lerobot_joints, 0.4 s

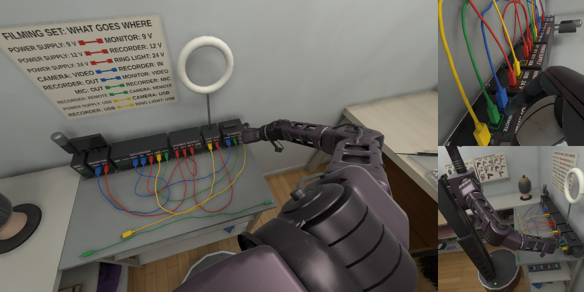R joints 18 70 -49 69 -25 31 30, 465 -436 90, 62 -19 -76, 32 95 3, 13, tips 13 21 104, 13 57 106, 5 36 61, -8 35 53, -18 33 47. Torso joints 737. Base. Head -35 52. Camera 112 -47 701, 50 -35 -79, -58 -82 0
{"j1.pos": 17.5, "j2.pos": 70.0, "j3.pos": -48.8, "j4.pos": 69.5, "j5.pos": -25.3, "j6.pos": 30.6, "j7.pos": 29.9, "grip.pos": 16, "thumb_x.pos": 13.3, "thumb_y.pos": 20.8, "thumb_z.pos": 104.3, "index_x.pos": 12.9, "index_y.pos": 57.2, "index_z.pos": 105.6, "middle_x.pos": 5.3, "middle_y.pos": 35.9, "middle_z.pos": 60.5, "ring_x.pos": -8.4, "ring_y.pos": 34.7, "ring_z.pos": 52.7, "little_x.pos": -18.0, "little_y.pos": 32.9, "little_z.pos": 47.0, "t1.pos": 737.2, "forward.pos": 0.0, "left.pos": 0.0, "turn_left.pos": 0.0, "pan.pos": -35.2, "tilt.pos": 52.0}

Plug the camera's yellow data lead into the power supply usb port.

{"j1.pos": 14.0, "j2.pos": 78.8, "j3.pos": -53.4, "j4.pos": 97.5, "j5.pos": -25.3, "j6.pos": 9.1, "j7.pos": 36.1, "grip.pos": 18, "thumb_x.pos": 13.2, "thumb_y.pos": 19.6, "thumb_z.pos": 104.3, "index_x.pos": 12.9, "index_y.pos": 58.1, "index_z.pos": 105.5, "middle_x.pos": 5.3, "middle_y.pos": 37.0, "middle_z.pos": 62.4, "ring_x.pos": -8.4, "ring_y.pos": 34.8, "ring_z.pos": 54.3, "little_x.pos": -18.0, "little_y.pos": 32.9, "little_z.pos": 48.6, "t1.pos": 737.2, "forward.pos": 0.0, "left.pos": 0.0, "turn_left.pos": 0.0, "pan.pos": -35.2, "tilt.pos": 52.0}
